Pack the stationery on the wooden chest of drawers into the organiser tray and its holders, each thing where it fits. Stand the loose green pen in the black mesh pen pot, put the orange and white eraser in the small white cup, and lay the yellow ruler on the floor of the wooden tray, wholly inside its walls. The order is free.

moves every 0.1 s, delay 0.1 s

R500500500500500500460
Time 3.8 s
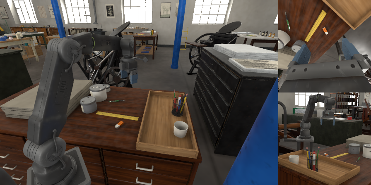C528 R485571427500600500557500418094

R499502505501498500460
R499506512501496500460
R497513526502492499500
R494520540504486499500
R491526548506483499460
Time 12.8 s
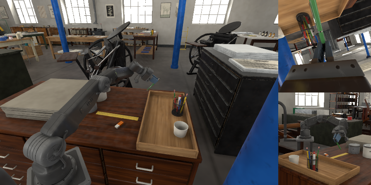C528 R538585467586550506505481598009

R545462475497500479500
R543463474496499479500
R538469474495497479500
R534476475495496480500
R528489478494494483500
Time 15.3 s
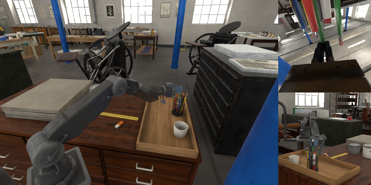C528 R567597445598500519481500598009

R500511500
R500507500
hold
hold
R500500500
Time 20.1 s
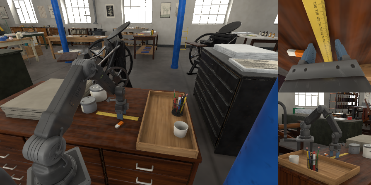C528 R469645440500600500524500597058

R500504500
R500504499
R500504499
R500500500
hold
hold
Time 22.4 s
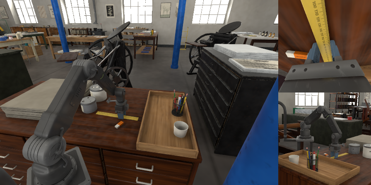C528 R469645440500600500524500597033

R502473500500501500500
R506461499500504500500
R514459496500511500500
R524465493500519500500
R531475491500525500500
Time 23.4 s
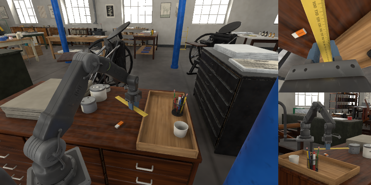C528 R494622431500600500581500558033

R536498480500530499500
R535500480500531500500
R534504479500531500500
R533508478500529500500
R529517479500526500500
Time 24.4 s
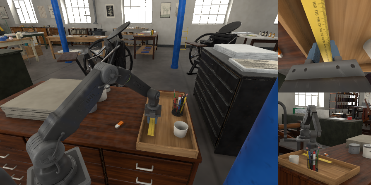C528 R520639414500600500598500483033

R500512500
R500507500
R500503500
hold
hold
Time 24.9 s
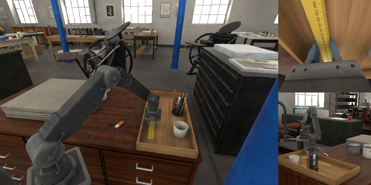C528 R520643414500600500599500483033

R500500500500500500513
hold
hold
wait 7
R500499500
R500495500
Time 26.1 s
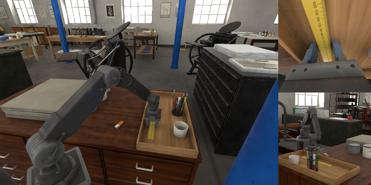C528 R520643414500600500599500483046

R499488500
R497474501499501500500
R492463503498502501500
R480462507496504504500
R465469510494507506500
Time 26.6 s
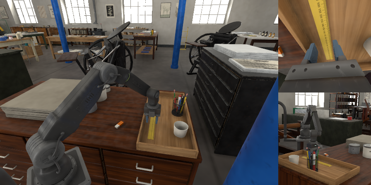C528 R517631415499600498598501481046

R451479511490510508500
R443488510487512509500
R439495508485513508500
R438499506484513506500
R440505503483512505500
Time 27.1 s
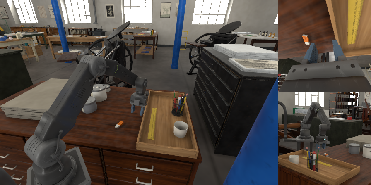C528 R489623420483596479592507461046

R446512500483510503500
R460521499487507502500
R475528498491505501500
R489526499
R497519500
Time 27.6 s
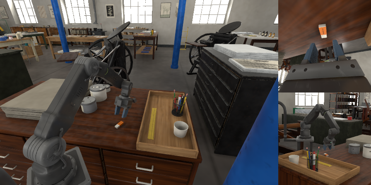C528 R468633420476588460585499447046

R500509500
hold
hold
R501506499500503500500
R501511498500505500500
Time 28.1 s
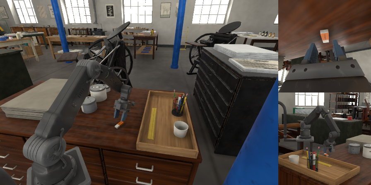C528 R468636420475588460585500447046

R501515497500505500500
R501516497500503500500
R501513498
R501508499
R501503500
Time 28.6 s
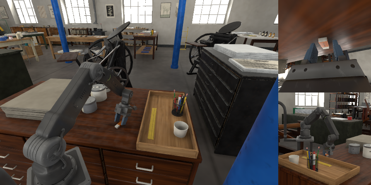C528 R468643419473588462581500442046

R500501500
R500500500500500500460
R500500500500500500460
R500500500500500500460
hold
R500500500500500500460
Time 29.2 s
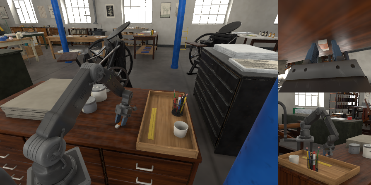C528 R468643419473588462581500442031

hold
hold
hold
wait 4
R500495500
R502488500501501500500
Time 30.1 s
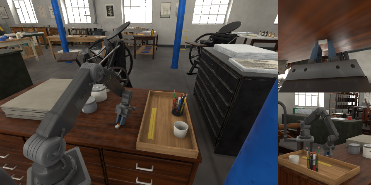C528 R468643418473588462581500442021

R511477503504502499500
R524469505508503497500
R538467507512505494500
R549470506515506492500
R556475503516507490500
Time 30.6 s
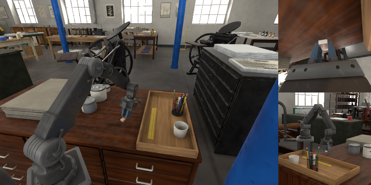C528 R483628421478595479577504436021

R560478500517507489500
R561481497517507488500
R562483494516507486500
R562485490514507485500
R561485486513507485500
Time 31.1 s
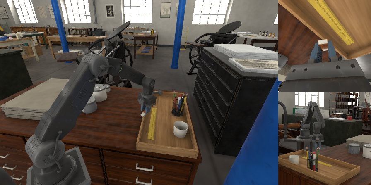C528 R519617418502599512569507428021

R560486482512507485500
R560488479512507484500
R559491475511507483500
R556493472509506483500
R549499472507506485500
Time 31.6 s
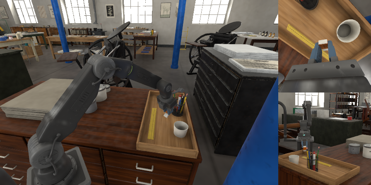C528 R547612407530591528562504421021

R541504474506505487500
R527508481504504491500
R514508489502502495500
R505505495500501497500
hold
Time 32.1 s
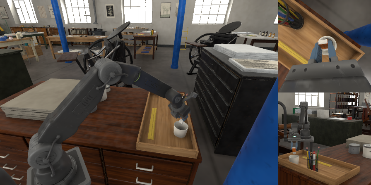C528 R560615398545584531557500418021

R500501500
hold
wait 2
R500505501
R500512501
R500520501
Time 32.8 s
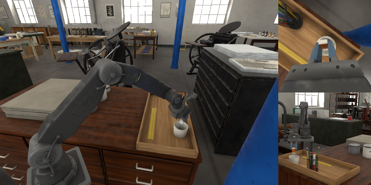C528 R560617398545584531557500418021

R500525500501500501500
R500524500
R500519500500500500500
R500513500
R500508500
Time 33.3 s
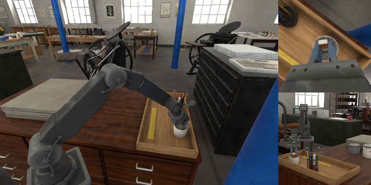C528 R560628398544584531557500418021

hold
R500501500
hold
hold
R500500500500500500510
R500500500500500500508
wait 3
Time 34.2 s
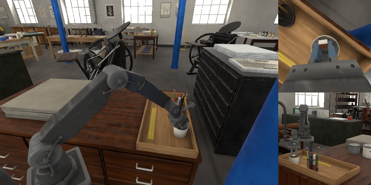C528 R561629398545584531557500418024

hold
R500497500
R500493500
R498484499
R496472498
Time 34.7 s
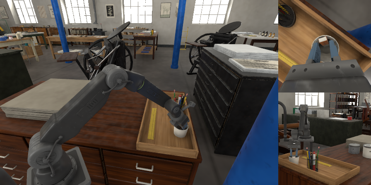C528 R560627398544584531557500418029

R491461496500500500540
R484456492500500500540
R478457488500500500540
R476462487500500500540
R479471489500500500540
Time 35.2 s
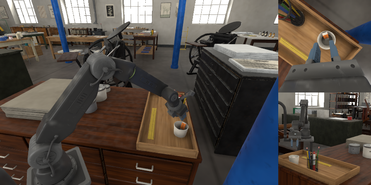C528 R551604393545584531557500418041

R485481492500500500540
R492491496500500501540
R497497499500500500535
hold
R500500500
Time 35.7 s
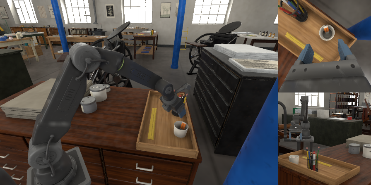C528 R547599391545584532557500418081

hold
hold
hold
hold
hold
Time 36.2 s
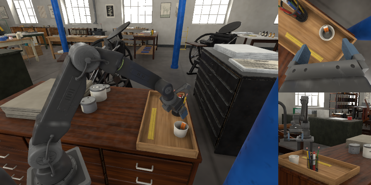C528 R547599391545584532557500418094

hold
hold
hold
hold
hold
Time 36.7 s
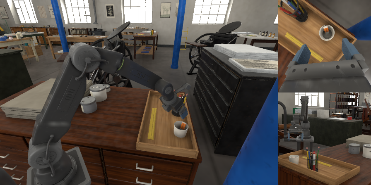C528 R547599391545584532557500418094

done
